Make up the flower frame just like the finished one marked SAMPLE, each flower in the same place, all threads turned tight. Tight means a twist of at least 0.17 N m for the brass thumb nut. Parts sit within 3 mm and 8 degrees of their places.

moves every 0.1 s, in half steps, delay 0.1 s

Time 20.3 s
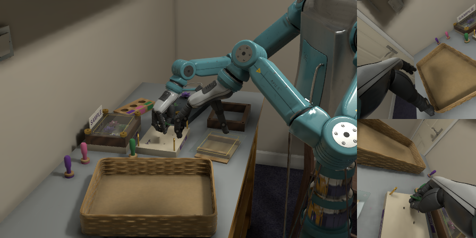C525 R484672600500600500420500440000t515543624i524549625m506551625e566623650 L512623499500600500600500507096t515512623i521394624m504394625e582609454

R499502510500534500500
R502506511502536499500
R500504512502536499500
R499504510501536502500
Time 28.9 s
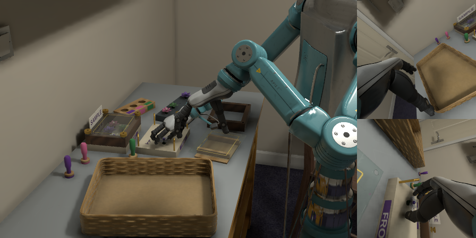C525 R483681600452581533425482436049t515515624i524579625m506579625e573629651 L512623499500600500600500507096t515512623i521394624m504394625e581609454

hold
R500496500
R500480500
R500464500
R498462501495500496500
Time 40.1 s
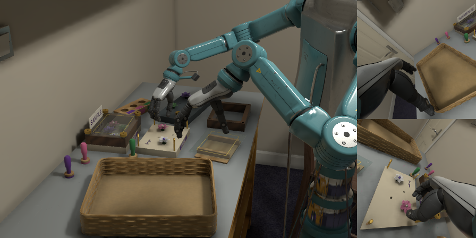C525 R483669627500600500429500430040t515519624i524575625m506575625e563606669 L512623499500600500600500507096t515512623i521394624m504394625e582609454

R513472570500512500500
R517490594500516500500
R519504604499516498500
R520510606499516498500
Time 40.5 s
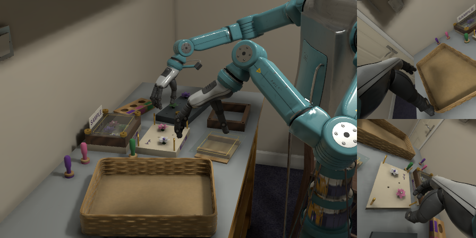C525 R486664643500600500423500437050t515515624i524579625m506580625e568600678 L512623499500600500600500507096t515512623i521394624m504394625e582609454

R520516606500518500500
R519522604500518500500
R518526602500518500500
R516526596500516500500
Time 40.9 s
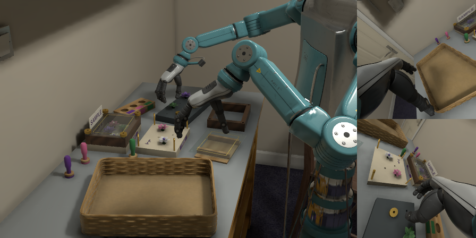C525 R490668665500600500415500447050t515515624i524579625m506580625e576598684 L512623499500600500600500507096t515512623i521394624m504394625e581609454

R515522576502512499500
R509518551503508501500
R504510526
hold
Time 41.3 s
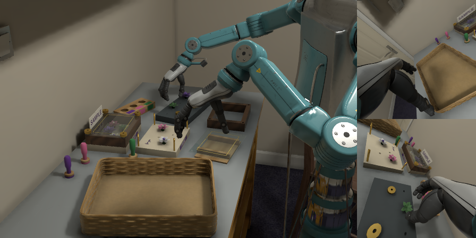C525 R492672679500600500411500454050t515515624i524579625m506580625e579599686 L512623499500600500600500507096t515512623i521394624m504394625e582609454

R500500500500500500500
hold
R499504498
R499516498
R499528498
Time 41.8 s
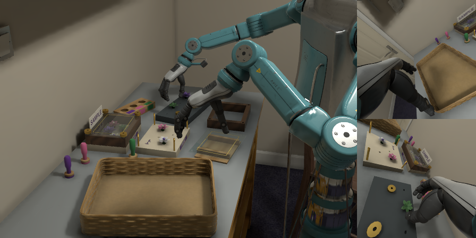C525 R492673679500600500411500454050t515515624i524579625m506580625e579600686 L512623499500600500600500507096t515512623i521394624m504394625e581609454

R499534498
R501532497
R502530499
R500526500
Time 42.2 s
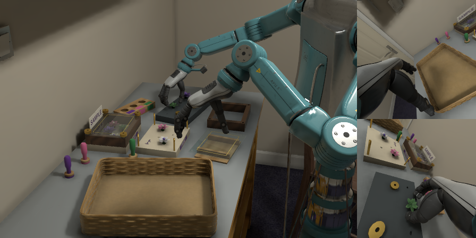C525 R492679679500600500411500454050t515515624i524579625m506580625e577603683 L512623499500600500600500507096t515512623i521394624m504394625e581609454

R500516500
hold
hold
Rt500504500i500497500m500497500
Rt500509500i500492500m500492500
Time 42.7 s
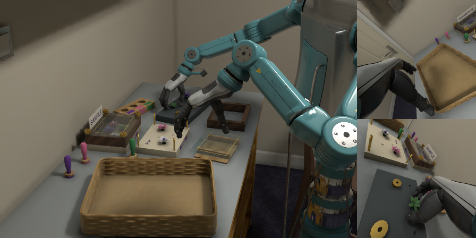C525 R493682679500600500411500454050t515515624i524579625m506580625e576605681 L512623499500600500600500507096t515512623i521394624m504394625e581609454

Rt500513500i500488500m500488500
Rt500511500i500488500m500488500
Rt500510500i500488500m500488500
Rt500501500i500499500m500499500
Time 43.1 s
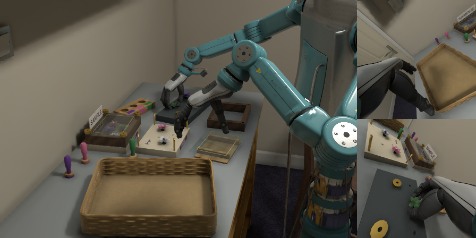C525 R492682679500600500411500454021t515529624i524565626m506565626e576605681 L512623499500600500600500507096t515512623i521394624m504394625e581609454

Rt501506499i499497499m500497499
Rt501510497i499495498m500495498
hold
hold
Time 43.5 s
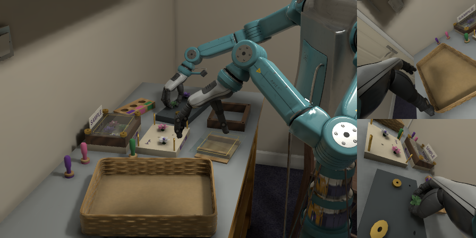C525 R492682679500600500411500454010t516536623i523560624m506561624e576605681 L512623499500600500600500507096t515512623i521394624m504394625e581609454

Rt500504499
hold
Ri500498500
R500496500m500498499e498494504
R500478500e501482513
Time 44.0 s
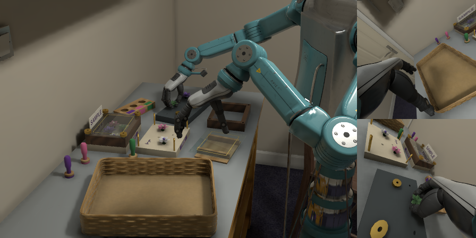C525 R493682679500600500411500454008t516537623i524559624m506560624e576605681 L512623499500600500600500507096t515512623i521394624m504394625e581609454

R498456501m500498500e509472522
R500442500e513466527
R500438496i499498500
R500446474499498498500
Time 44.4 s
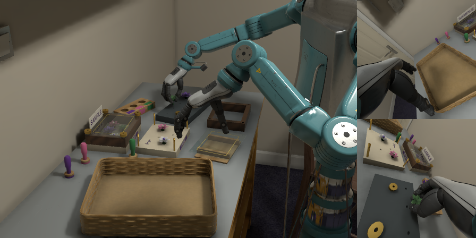C525 R492674679500600500411500454007t515537623i524559624m506560624e578600685 L512624499500600500600500507096t515512623i521394624m504394625e582609454

R499462446499494498500i499497499
R499480420498492501500
R500494403498492501500i500497499
R500498396500490500500t501504499
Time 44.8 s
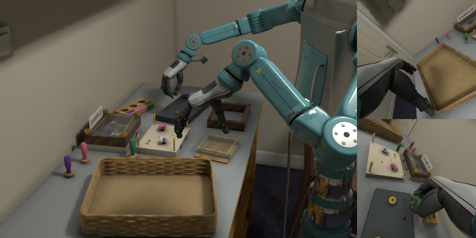C525 R492666666500600500413500450007t515537623i523559624m506559624e579596687 L512623499500600500600500507096t515512623i521394624m504394625e582609454

R499500394500490500500
R499500394498490501500
R502500395497490499500
R502498395500490500500
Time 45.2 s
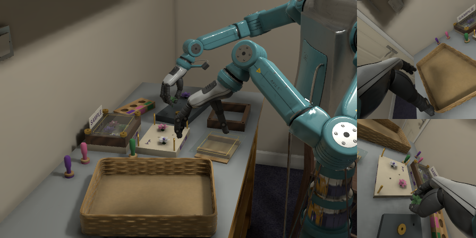C525 R492666647500600500417500445007t516537623i524559624m506559624e576599685 L512623499500600500600500507096t515512623i521394624m504394625e581609454

R500500396500490500500e468516468
R499506398500490500500
R499512408500492500500
R501526442
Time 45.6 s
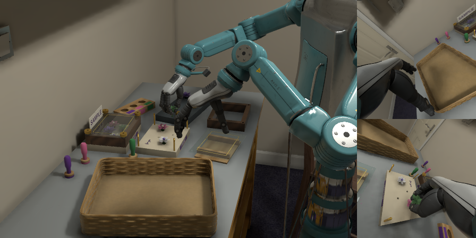C525 R492666624500600500421500439007t516537623i524559624m506559624e570603678 L512623499500600500600500507096t515512623i521394624m504394625e581609454

R500534478
R501526497
hold
hold
